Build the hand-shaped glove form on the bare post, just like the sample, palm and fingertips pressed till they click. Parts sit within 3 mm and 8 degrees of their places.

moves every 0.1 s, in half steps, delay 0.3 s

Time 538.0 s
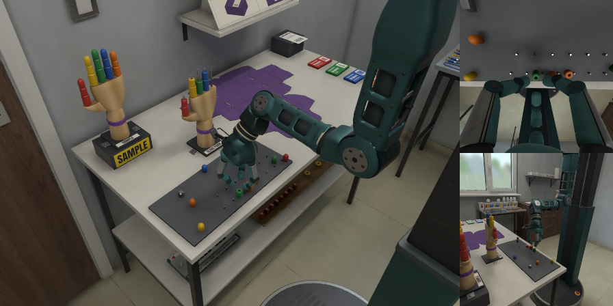C541 R508678427501600500595499530026t500479652i518511653m481511653e568612383

R500536500
R500520500
hold
hold
hold
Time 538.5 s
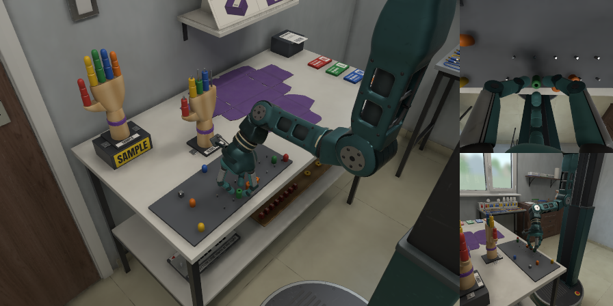C541 R508686427501600500595499530026t500479652i518511653m481511653e567612384

Rt500504501i495497500m505497500
hold
Rt500505500i495497500m505497500
Rt500502499i498499499m502499499
Rt500506497i493496496m507496496
Rt500510495i487492492m513492492
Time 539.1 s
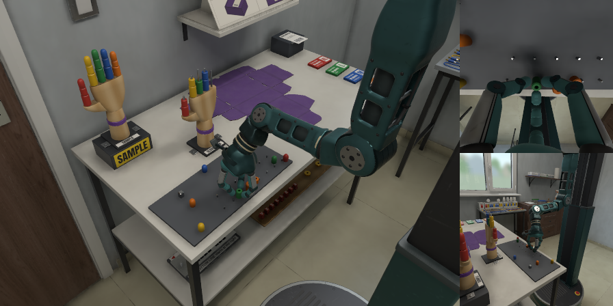C541 R508686427500600500595500530019t500482653i515509653m484509653e567612384

Rt500513494i484491491m516491491
hold
R495488503
R485468509
R474444523
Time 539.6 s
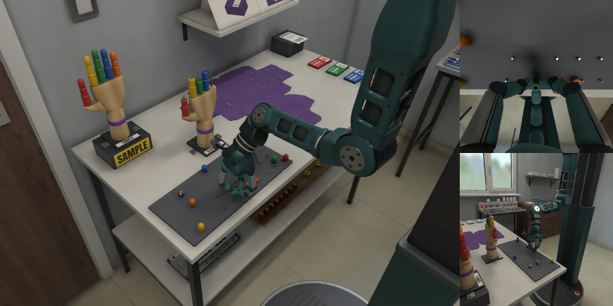C541 R508686427500600500595500530012t500485652i512507651m488507651e567612384

R466424539
R462412554499502502500
R463410563
R466412565500502500500
R469414568
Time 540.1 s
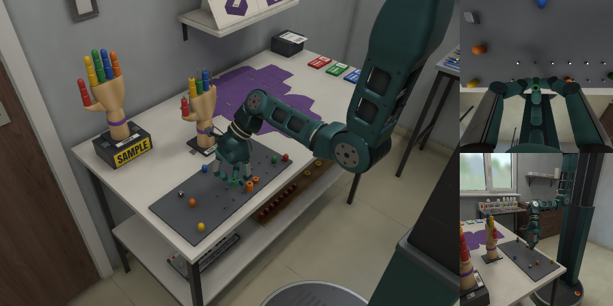C541 R503676431500600500595500531012t500485652i512507651m488507651e564612387

R471414569500502500500
R471414569500502500500
R471414569
R471416569500502500500
R470414570500502500500
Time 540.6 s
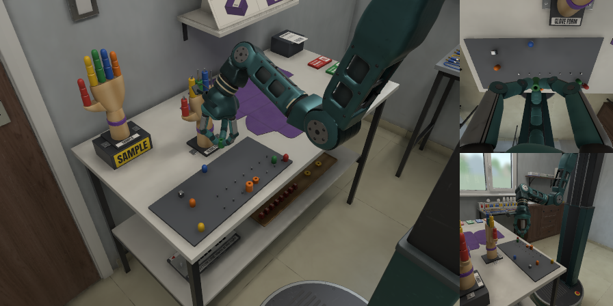C541 R495654447500600500596500529012t500485652i512507651m488507651e552609402

R470414570
R470414570500502500500
R471416569
R471420569
R471426566501502498500
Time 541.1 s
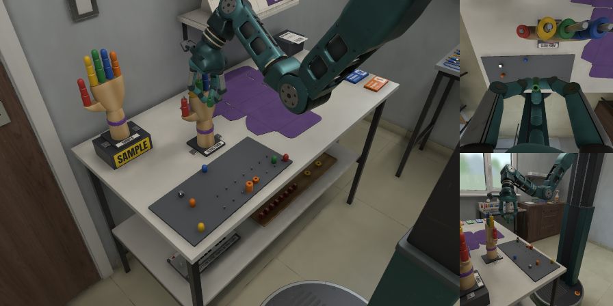C541 R487631465500600500596500527012t500485652i512507651m488507651e540599421

R476442555
R483464540
R491484524
R495494509
hold
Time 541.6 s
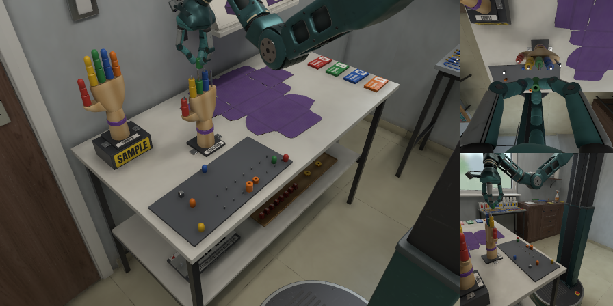C541 R480612482500600500597500526012t500485652i512507651m488507651e530582437

hold
hold
hold
R499514502
R499526502
R500534500
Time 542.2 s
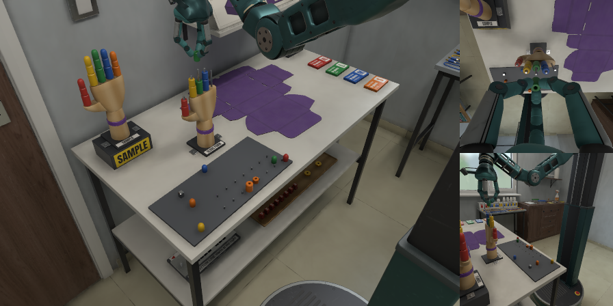C541 R479610485500600500597500526012t500485652i512507651m488507651e529579440

R500536500
R500544500i487492492m514490492
R503548500i487491492m514490492
R501540498m514490492
R500524500i487491492m514490491
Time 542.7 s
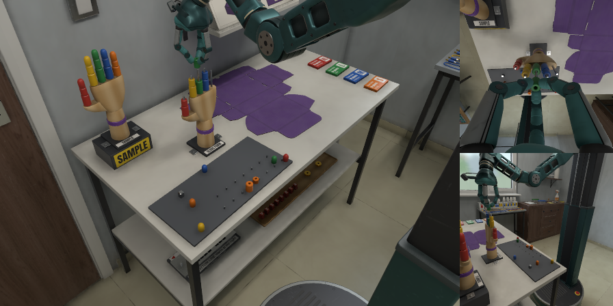C541 R478616486500600500597500526012t500485652i512507651m488507651e530581439

R500510500i487491492m514490491
R500502500i487491492m514490491
Rm514490492
Rm514490492
Rt500509496i490493495m511493494
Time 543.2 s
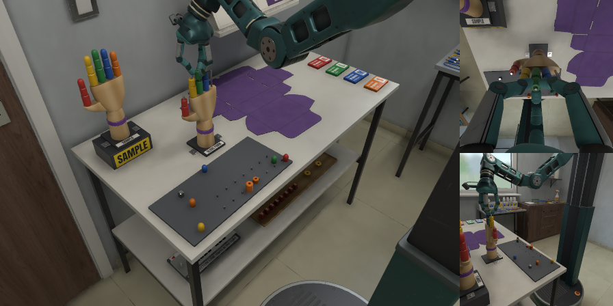C541 R479625486500600500597500526012t500485652i512507651m488507652e531583437

R500498500t500503498i496498498m504497498
R500496500t500499500i501500500m499500500
Rt500499500
R500494500t500499500i501501500m499501500
R504476495t500498500i502501500m498501500
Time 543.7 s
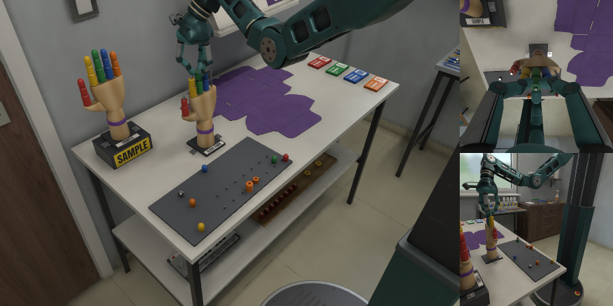C541 R479624485500600500597500526013t500484652i512507652m487507652e531583437

R513460487t500494500i506503500m494503500
R534466463499498502500t500494500
R554490441499494502500i505503500
R563524427498492499500m498501500
R558550426498492499500
